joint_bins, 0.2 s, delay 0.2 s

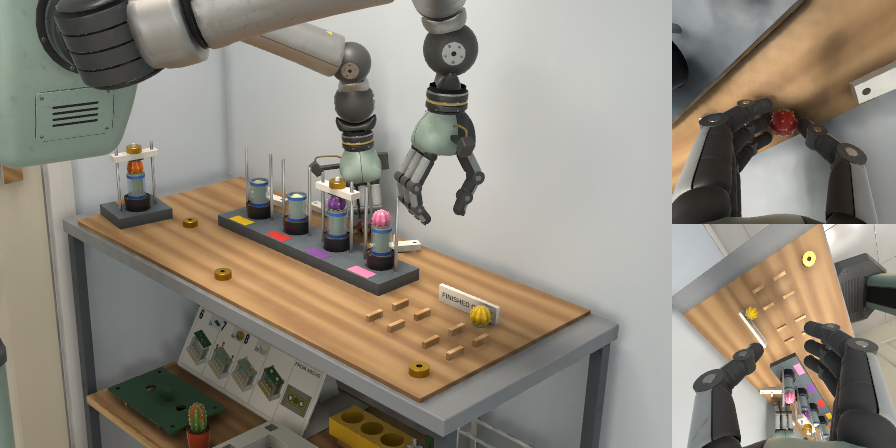R joints 109 33 -119 95 -71 16 -18, 558 -207 1058, -3 0 -100, -98 20 3, 47, tips 0 -33 145, 23 31 147, 0 32 147, -23 31 147. L joints 81 14 -114 43 -59 14 7, 687 195 876, 7 -8 -99, 47 88 -4, 31, tips 0 25 145, 23 -22 146, 0 -24 147, -23 -21 146. Torso joints 849. Base. Camera -301 -1345 1578, 48 80 -36, 86 -51 1

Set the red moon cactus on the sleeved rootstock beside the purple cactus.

128 128 128 128 128 128 128 95 128 128 128 128 128 128 128 128 128 128 128 128 130 130 129 131 127 127 129 28 128 127 128 128 128 128 128 129 128 128 129 128 128 128 128 128
